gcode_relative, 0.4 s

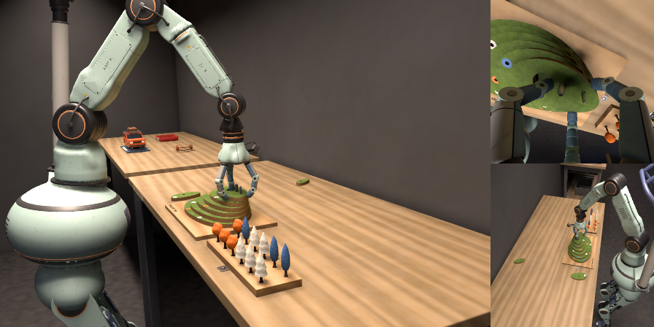R 375 -205 76, -1 0 -100, -13 -99 0, 64, tips 0 -40 146, 35 20 146, -34 20 146. Base. Camera -76 -1353 397, 38 90 -19, 92 -40 -4

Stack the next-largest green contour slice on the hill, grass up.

G91 G1 X0.0 Y0.0 Z0.0 A0.0 B0.0 C0.0 S73.4
M100 (thumb) 0.0 -10.8 1.3
M100 (index) 13.9 6.6 2.3
M100 (middle) -13.7 5.7 2.3
